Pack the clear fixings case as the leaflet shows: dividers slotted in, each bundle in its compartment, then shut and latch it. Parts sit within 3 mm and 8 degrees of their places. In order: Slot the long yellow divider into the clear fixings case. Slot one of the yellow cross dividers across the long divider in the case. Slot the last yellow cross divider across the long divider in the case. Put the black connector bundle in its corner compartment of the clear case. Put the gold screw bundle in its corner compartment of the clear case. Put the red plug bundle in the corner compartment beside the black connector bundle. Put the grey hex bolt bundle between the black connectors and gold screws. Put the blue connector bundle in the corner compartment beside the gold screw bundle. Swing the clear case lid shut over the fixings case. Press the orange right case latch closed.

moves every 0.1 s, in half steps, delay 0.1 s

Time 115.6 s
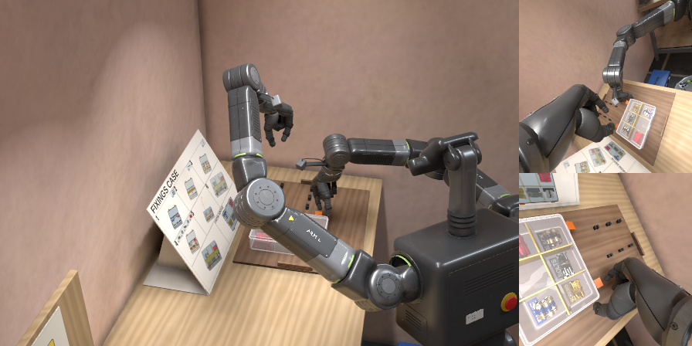C533 R544784636510594467471534589032t516515624i515579625m506543574r490540566l479539560e625743636 L509710608500600500425500434012t515472624i515434625m506457574r490460566l479461560e498708534

R502476494
R501490496
hold
hold
R500498485500502500500
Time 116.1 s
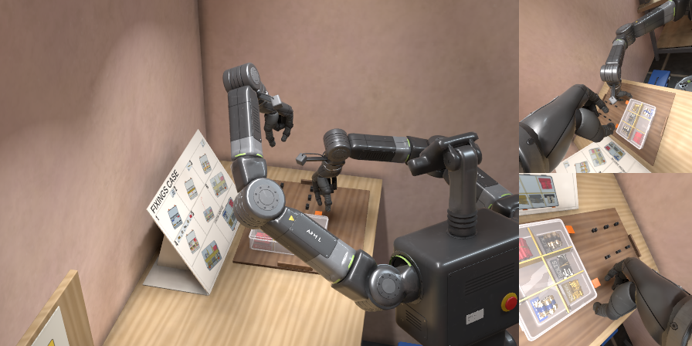C533 R544783636510594467471534589032t516515624i515579625m506543574r490540566l479539560e625742636 L509710608500600500425500434012t515472624i515434625m506457574r490460566l479461560e498708534

R497500474
R498510479
R502520492
R504524499
R502520499500502500500
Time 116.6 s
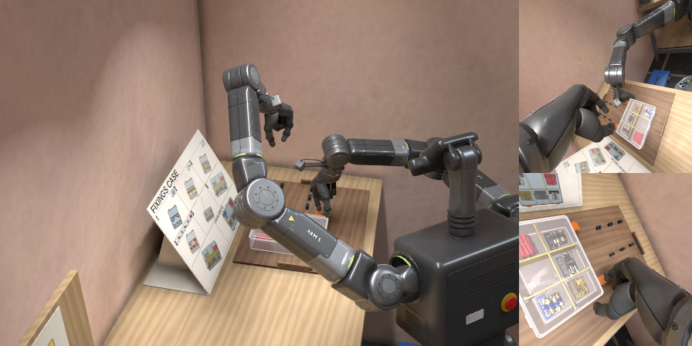C533 R543786632510594467472534590032t516515624i515579625m506543574r490540566l479539560e624744636 L509710608500600500425500434012t515472624i515434625m506457574r490460566l479461560e498708534

R501518496
R500514492
R501510490
R501504490
R501502490
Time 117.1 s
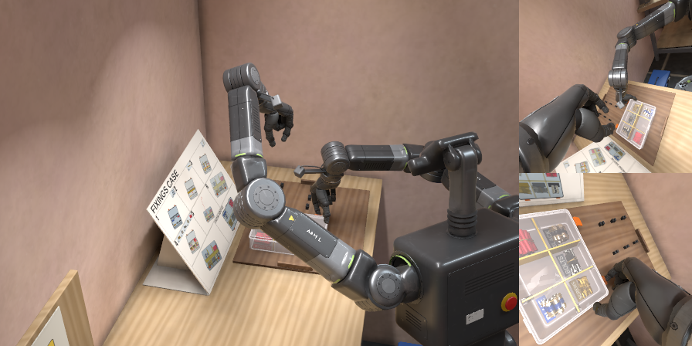C533 R543790631510594467473534590032t516515624i515580625m506543574r490540566l479539560e623746636 L509710608500600500425500434012t515472624i515434625m506457574r490460566l479461560e498708534

hold
R503488503i501499501
R503476518500498500500
R497472526501492504500
R488476526502484507500e502486499
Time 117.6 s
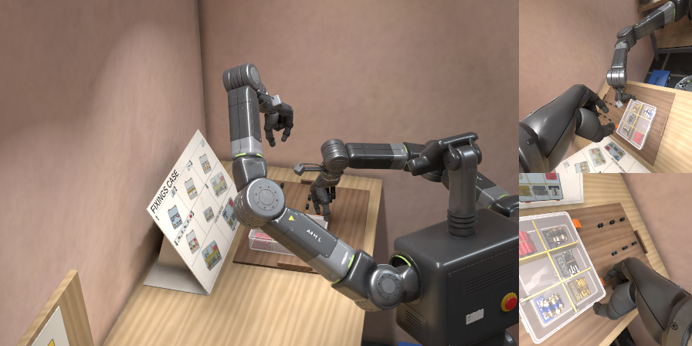C533 R542786634510594468468534589032t516514624i515579626m506543574r490540566l479539560e624745635 L509710608500600500425500434012t515472624i515434625m506457574r490460566l479461560e498708534

R477484521505474510500
R471492514504468514500
R468498509504466516500
R468498511506468516500
R468496511506468516500
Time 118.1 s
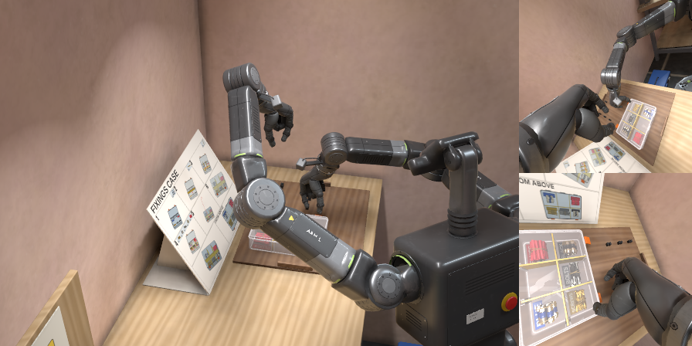C533 R533785638507596475441524577032t516514624i515579626m506543574r490540566l479539560e623745635 L509711608500600500425500434012t515472624i515434625m506457574r490460566l479461560e498707534

R468496509504466514500
R468496509504466514500
R468498509506466516500
R470498510506468516500
R470498510504468516500e491510495
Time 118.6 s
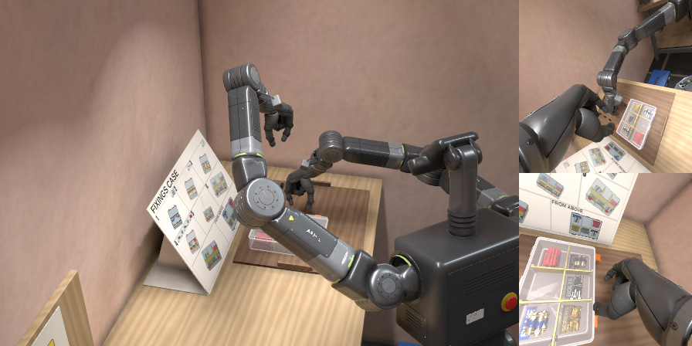C533 R525785641502598480420514558032t516514624i515579626m506543574r490540566l479539560e622749635 L509710608500600500425500434012t515472624i515434625m506457574r490460566l479461560e498707534

R468496509504466516500e487502494
R468496511506466516500e486498492
R468498511506466514500e481500486
R470498510504468514500e478500483
R479506508503474511500e481506486
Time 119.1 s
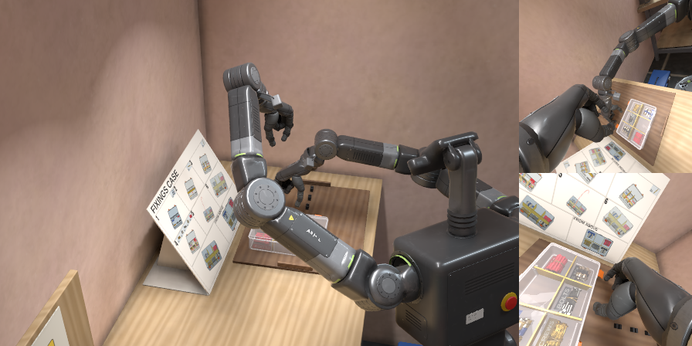C533 R515785644496598483405501531032t516514624i515579626m506543574r490540566l479539560e617749632 L509710608500600500425500434012t515472624i515434625m506457574r490460566l479461560e498707534

R485514508504482509500e486510490
R494522505e493512496
R500524500e498510499
R503522497e500510500
R502518492e498510499
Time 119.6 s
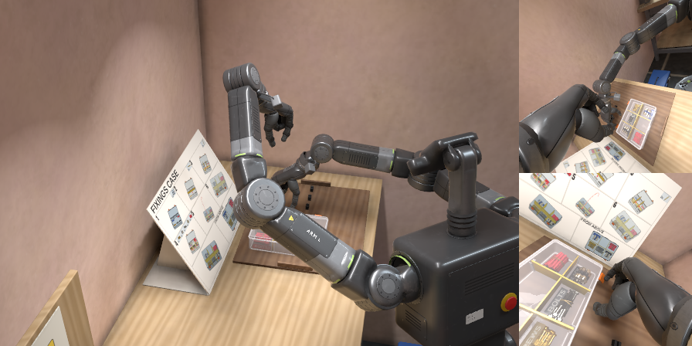C533 R513791645493598484403497523032t516514624i515579626m506543574r490540566l479539560e616751631 L509710608500600500425500434012t515472624i515434625m506457574r490460566l479461560e498708534

R501512490
R501508490
R501502490
R501502488i500500499
hold
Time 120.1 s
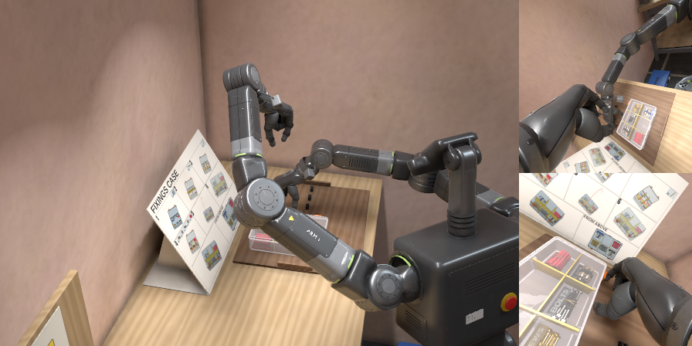C533 R512793643493599484403497523032t516514624i515579626m506543574r490540566l479539560e617752632 L509710608500600500425500434012t515472624i515434625m506457574r490460566l479461560e498708534

hold
R503496497
hold
R504494499
R506486508
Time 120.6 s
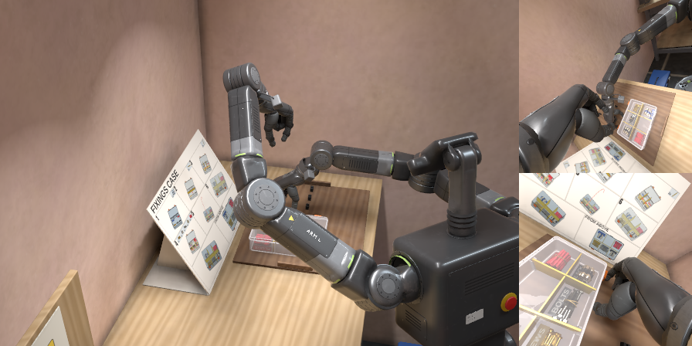C533 R512793643493598484403497523032t516514624i515579625m506543574r490540566l479539560e617752632 L509710608500600500425500434012t515472624i515434625m506457574r490460566l479461560e498708534

R510476517i500500501
R517470522
R524466517
R542460500
R560454480
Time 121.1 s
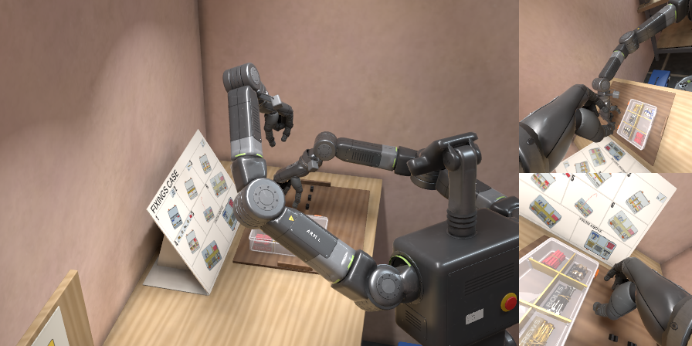C533 R517786646493598484403497523032t515514624i515580626m506543574r490540566l479539560e621749635 L509711608500600500425500434012t515472624i515434625m506457574r490460566l479461560e498708534

R573450469e575472536
R578448467e575468530 L505496497500500500500
R581448465e574470526 L502498499
R579448465e569472520
R574452467e563476514
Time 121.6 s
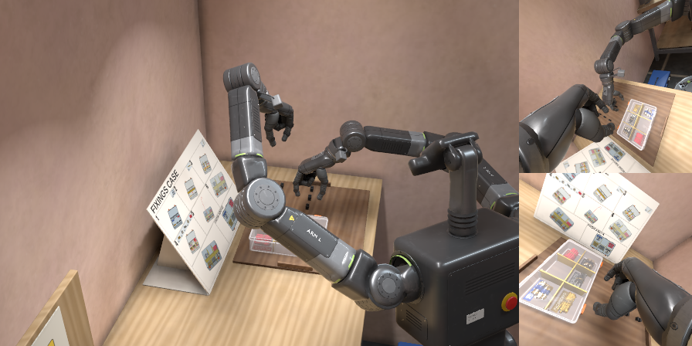C533 R539772637492599485403496523032t515514624i515580626m506543574r490540566l479539560e642741643 L509711608500600500425500434012t515472624i515434625m506457574r490460566l479461560e498708534

R565454471e552478509
R550464477e540484505
R536478483e524490503
R519486493
hold
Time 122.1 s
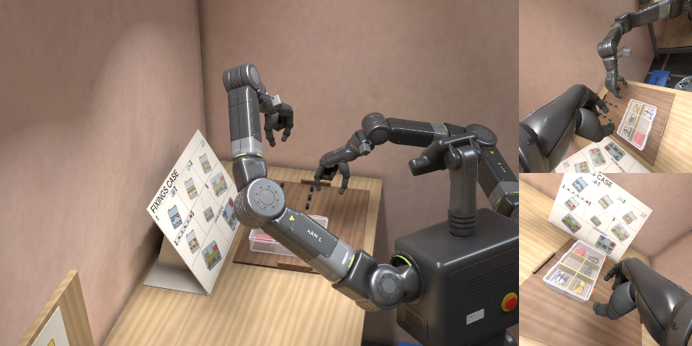C533 R548766633493599484403496523032t515514624i515580626m506543574r490540566l479539560e652737644 L509710608500600500425500434012t515472624i515434625m506457574r490460566l479461560e498708534

R502498499
hold
hold
hold
hold
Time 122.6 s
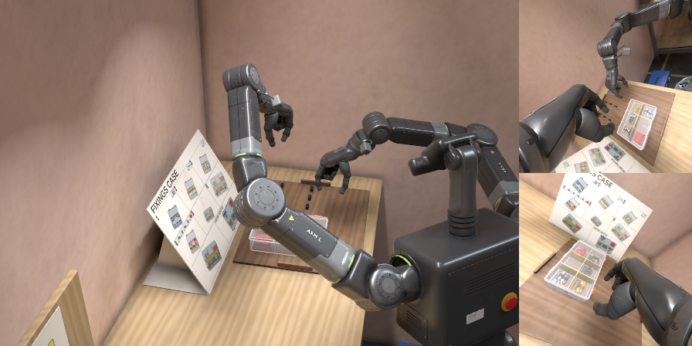C533 R548766633493598484403497523032t515514624i515580626m506543574r490540566l479539560e652737644 L509711608500600500425500434012t515472624i515434625m506457574r490460566l479461560e498708534

hold
hold
hold
hold
hold
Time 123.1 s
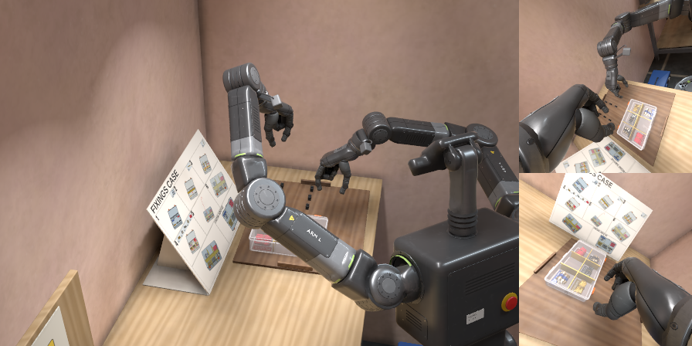C533 R548766633493598484403497523032t515514624i515580626m506543574r490540566l479539560e652737644 L509710608500600500425500434012t515472624i515434625m506457574r490460566l479461560e498708534

done
